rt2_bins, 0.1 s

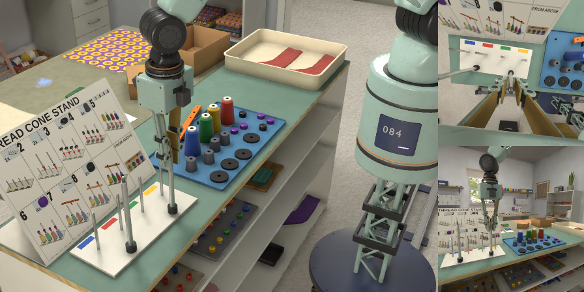R 707 -451 191, 0 0 -100, -100 3 0, 22. Base. Camera 1592 202 931, -73 -42 -54, -50 87 1

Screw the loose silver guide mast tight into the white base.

0 128 128 127 128 128 160 223 128 128 128
